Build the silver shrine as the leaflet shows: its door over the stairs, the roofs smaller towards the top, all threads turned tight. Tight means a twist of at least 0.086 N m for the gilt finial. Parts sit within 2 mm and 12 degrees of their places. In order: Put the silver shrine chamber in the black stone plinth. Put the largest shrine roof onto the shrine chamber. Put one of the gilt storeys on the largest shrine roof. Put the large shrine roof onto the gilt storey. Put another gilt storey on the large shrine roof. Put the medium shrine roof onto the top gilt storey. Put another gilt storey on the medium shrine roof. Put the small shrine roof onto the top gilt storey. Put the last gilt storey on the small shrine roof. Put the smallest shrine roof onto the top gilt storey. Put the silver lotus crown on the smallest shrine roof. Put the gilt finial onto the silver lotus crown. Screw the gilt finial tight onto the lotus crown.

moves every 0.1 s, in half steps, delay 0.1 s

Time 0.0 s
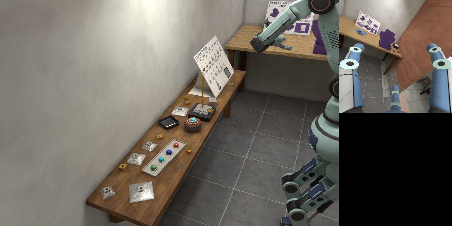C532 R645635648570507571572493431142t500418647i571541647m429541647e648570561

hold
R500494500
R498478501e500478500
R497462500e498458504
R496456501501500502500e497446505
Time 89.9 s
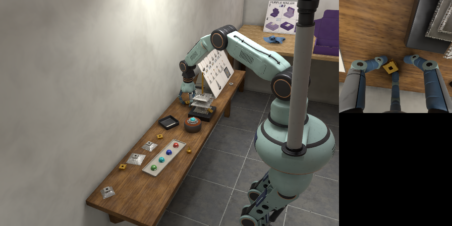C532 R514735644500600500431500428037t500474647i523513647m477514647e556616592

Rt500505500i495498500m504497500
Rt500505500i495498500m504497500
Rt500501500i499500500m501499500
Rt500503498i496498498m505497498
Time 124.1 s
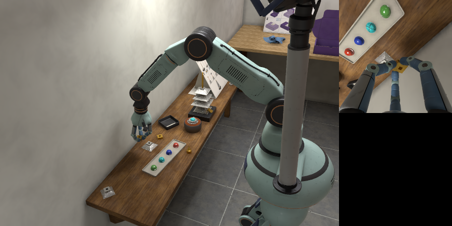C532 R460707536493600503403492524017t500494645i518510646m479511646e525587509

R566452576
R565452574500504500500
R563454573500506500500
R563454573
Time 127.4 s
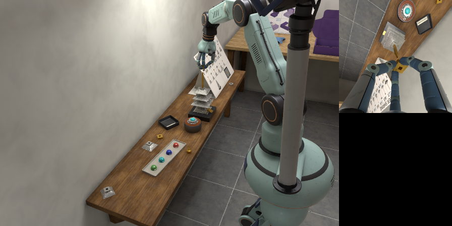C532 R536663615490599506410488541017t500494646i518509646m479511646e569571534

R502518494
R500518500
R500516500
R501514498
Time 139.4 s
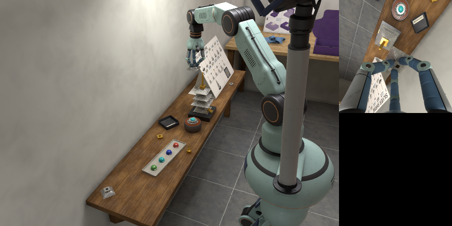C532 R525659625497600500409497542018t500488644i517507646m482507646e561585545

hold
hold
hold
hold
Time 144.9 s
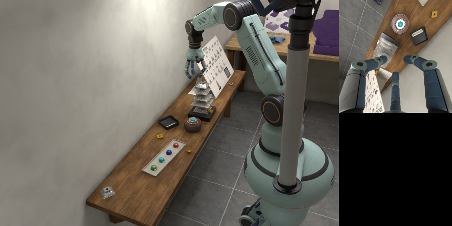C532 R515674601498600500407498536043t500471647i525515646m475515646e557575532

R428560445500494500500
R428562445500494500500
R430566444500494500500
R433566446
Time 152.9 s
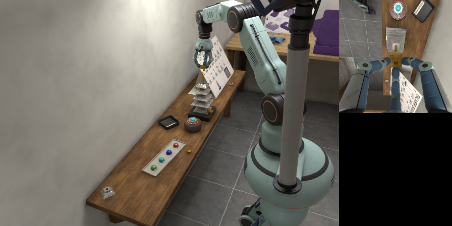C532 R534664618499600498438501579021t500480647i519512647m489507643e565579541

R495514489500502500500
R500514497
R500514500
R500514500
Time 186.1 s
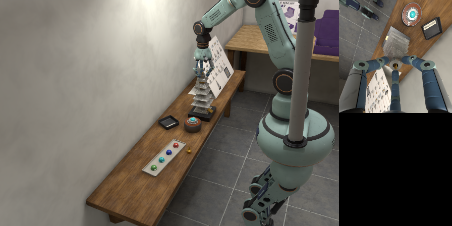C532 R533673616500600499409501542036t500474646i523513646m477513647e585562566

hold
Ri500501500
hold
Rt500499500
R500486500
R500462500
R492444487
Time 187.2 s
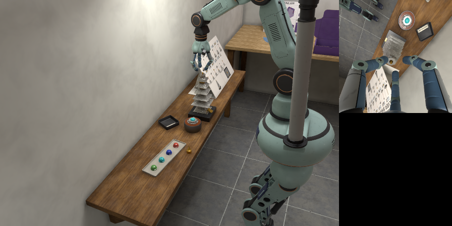C532 R528660607500600499409501542038t500473646i523514646m477513647e588559558

R446512411
R452518410
R457528409
R465540412
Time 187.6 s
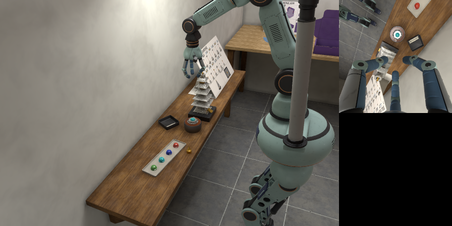C532 R517664587501600500409501542038t500473646i523514646m477513647e584559553

R472552413
R478562417
R485568422
R491574424
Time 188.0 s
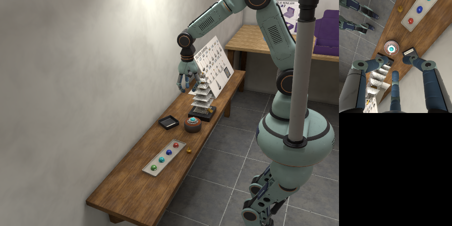C532 R510678567501600499409501542038t500473646i523514646m477513647e577562549

R496576430
R498578432500500503500
R498580432
R499580430
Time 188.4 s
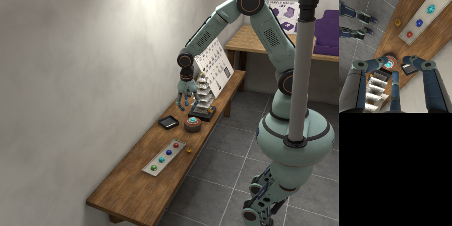C532 R510695551500600500409500542038t500473646i523514646m477513647e567567545

R500580433
R498578434
R499582437
R499578450500500500500
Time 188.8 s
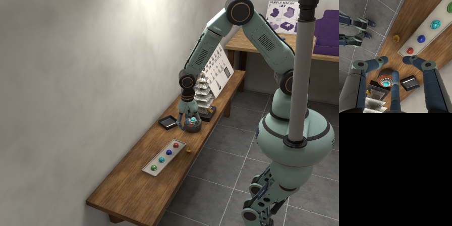C532 R510713537500600500409500542038t500473646i523514646m477513647e556576539

R500568473
R500548490
R500522497
hold
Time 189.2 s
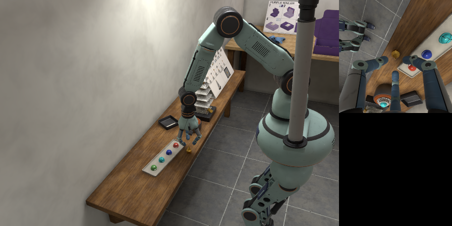C532 R509723533500600500409500543038t500473646i523514646m477513647e549583537

hold
hold
hold
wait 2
R502512497
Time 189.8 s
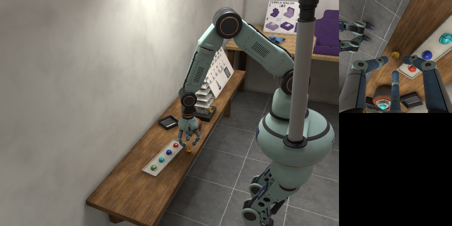C532 R510723533500600500410500543038t500473646i523514646m477513647e549583537

R504524495
R502528497
R500526500
R500528500
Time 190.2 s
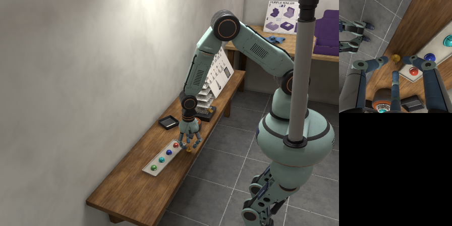C532 R510728532500600500410500543038t500473646i523514646m477513647e546587536

R500526500
R500526500
R499524502
R500516500
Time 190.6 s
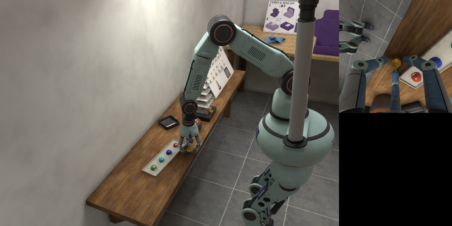C532 R510734532500600500409500542038t500473646i523514646m477513647e543591536

R500506500
hold
hold
Rt500509500i496498500m504498500
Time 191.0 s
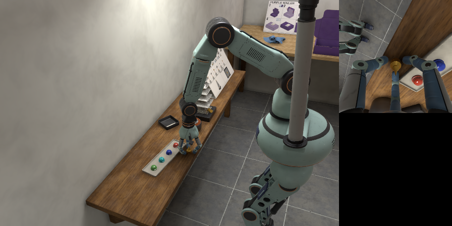C532 R510735532500600500409500542038t500473646i523514646m477513647e542591536

hold
Rt500504500i496498500m504498500
Rt500503500i496498500m504498500
Ri496498500m504498500
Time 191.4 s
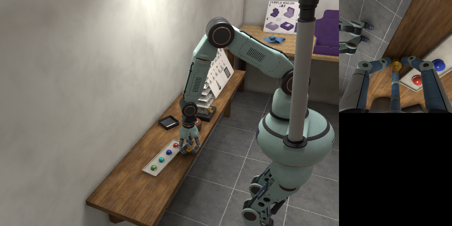C532 R510735532500600500409500543027t500480646i519511646m481511647e542591536

Rt500501499i499499499m502499499
Rt500505498i494496497m506496497
hold
R500492500t500504499i496497498m504498498
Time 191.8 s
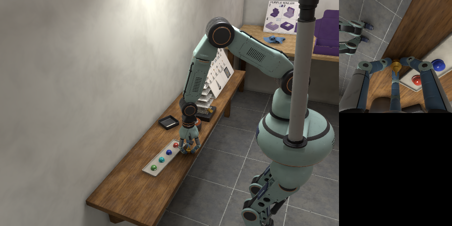C532 R510735532500600500409500543021t500482646i516510646m484509646e542591536

R500476500t500504499i495497498m505497498
R500462500t500505498m506497497
R500456500i494496498
R500464500
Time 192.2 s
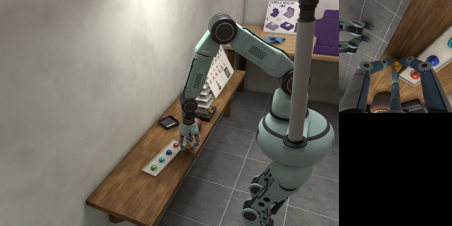C532 R510727532500600500409500543021t500483646i516510646m484509645e546586536

R500482500
hold
R500500500
hold
R503488512500498500500
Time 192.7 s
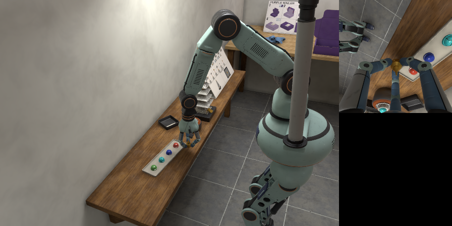C532 R510726532500600500409500542020t500483646i516510646m484509645e548584537

R507470538500490500500
R510452561500482500500
R513440577500476500500
R514436582501472498500t500505498i493496497
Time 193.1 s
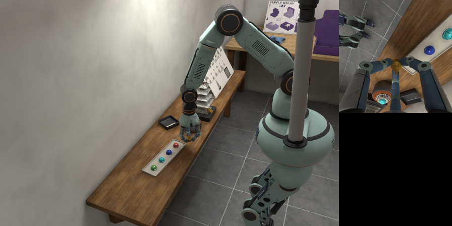C532 R512716544500600500405500531020t500483646i516510646m484509645e555577543

R514434582501470498500t500506497i492495496m507496497
R514434582501470498500t500507497i491494495m508496496
R516434583501470498500m509495496
R516434583501468498500
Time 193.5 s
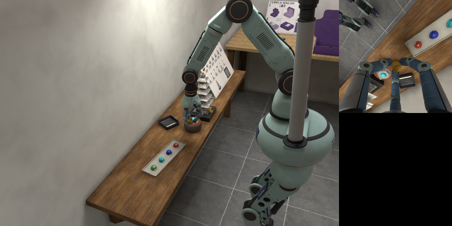C532 R515704560500600500401500512020t500483646i516510646m484509645e566569551

R513434584501468498500
R513436581501470498500
R514436582501472498500
R514434582501470498500
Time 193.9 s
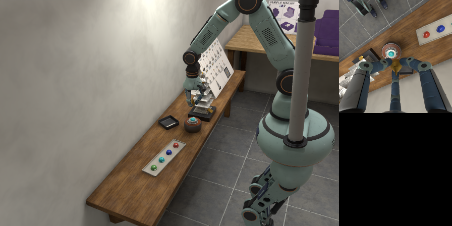C532 R518689578500600500401500488020t500483646i516510646m485509645e576564556

R514434582501470498500
R513436581501470498500
R513434584501470498500
R514436582501470498500
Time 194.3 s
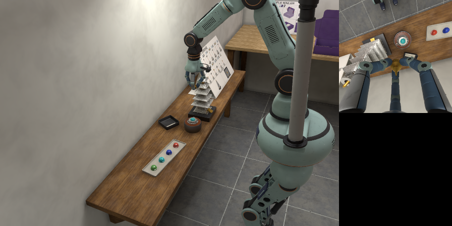C532 R521673599501600500407501463020t500483646i516510646m485509645e582561559

R515438581501470498500
R513450571501474498500
R508474553501478498500
R505492534500484500500
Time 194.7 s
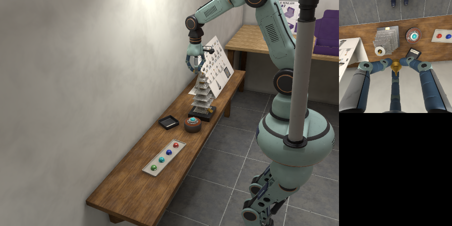C532 R524663613501600500415501447020t500483646i516510646m485509645e584562563

R502500514
hold
hold
hold
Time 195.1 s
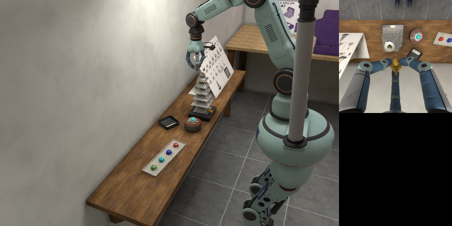C532 R524662616501600500418501443020t500483646i516510646m485509645e584562564

hold
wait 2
R526502502501500498500
R548506503
R545508503
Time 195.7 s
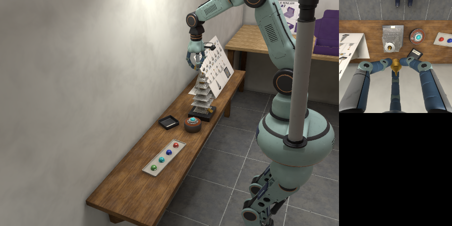C532 R528663616502600500418502443020t500483646i516510646m485509645e586561563

R532512504
R516516502
R504516501
R500516500
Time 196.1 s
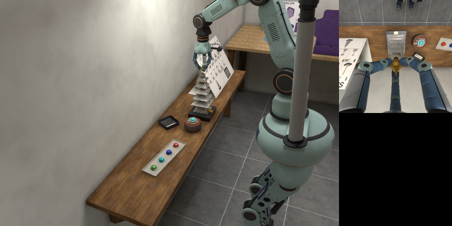C532 R534666616502600500418502443020t500483646i516510646m485509645e587560563

R500514500
R500510500
hold
hold
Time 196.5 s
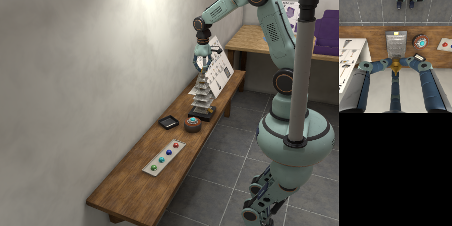C532 R534668616502600500418502443020t500483646i516509645m485508645e587561564

R498508499499500502500t500509496i489494495m510495496
R498514499
R498514499499500502500t500510496
Rm510496496
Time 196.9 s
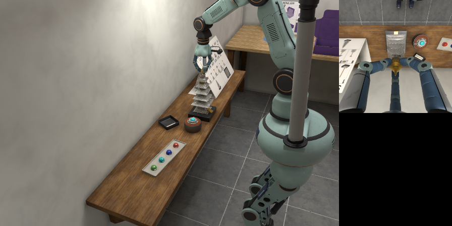C532 R534669616500600500418500443019t500483646i516509645m485508645e587561564

hold
R497510500500500500500t500510495
R497510500500508500500
R497510498500544500500
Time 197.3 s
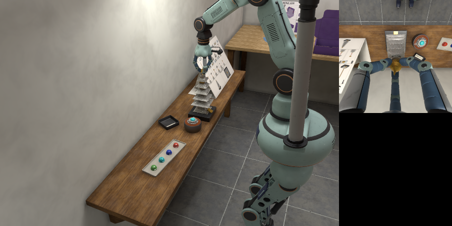C532 R534669616500600500417500445019t500483645i516509645m485508645e587561564

R497510498500582500500
R497508500500598500500
R500500500500602500500t500509496i488493494m512494494
R500498500500604500500
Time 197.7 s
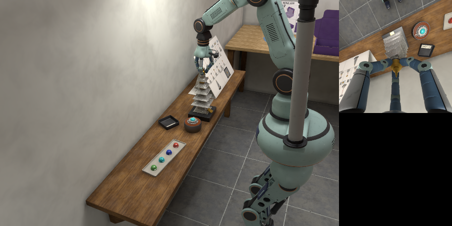C532 R534670616500600500400500500019t500484645i516510646m485509646e587561564

R499500502499604502500
R499500502499602502500
R499498502500604500500i488494494m510495494
R499498502500604500500
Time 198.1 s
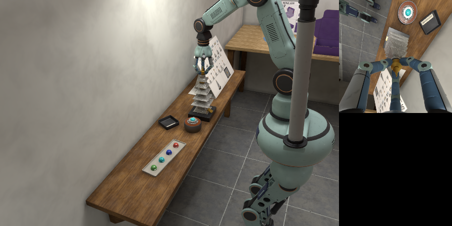C532 R534670616500600499429501570019t500484645i516509646m485509646e586561564

R499500502502604501500
R500498503502604501500
R500498503500602500500
R500500503500604500500
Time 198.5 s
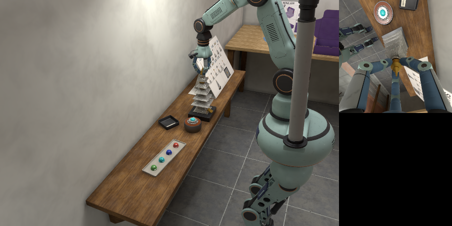C532 R533670616500600500500500600019t500483645i516509646m485509645e587561564

R502498504501602498500
R502498504501602498500
R500500503500604500500
R503500502502604501500
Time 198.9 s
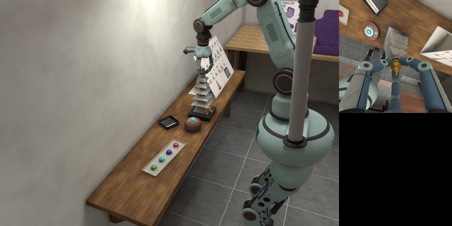C532 R533670616500600500570500571019t500483645i516509646m485509645e586561564

R503498502500602500500
R503498502500602500500
R503498502500602500500i487495494m511495495
R504498501500602500500
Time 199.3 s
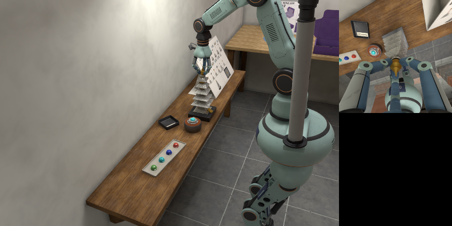C532 R533670616500600500600500502019t500483645i516509645m484508645e587561564

R504498501501596498500
R504498501500560497500
R504498501498522499500
Ri489495495m513496494
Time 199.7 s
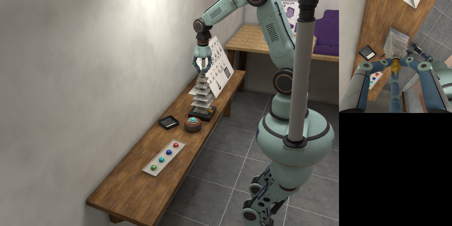C532 R533670616500600500586500448019t500483645i515510645m484508646e586561564

hold
Rt500507497i492496496m510497496
Rt500502499i497498499m503499499
Rt500499500i501500500m499500500
Rt500497500i503502500m497502500
R503500500t500496500i504503500m497503500
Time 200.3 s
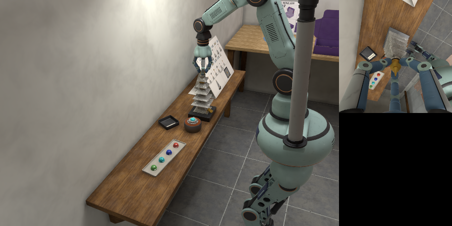C532 R533670616500600500585500448023t500480646i516510646m481508646e587561564

Ri503502500
hold
Rt500499500i501500500m499501500
R500500500500492500500t500498500i502500500m499501500
R500500500500454500500m499501500
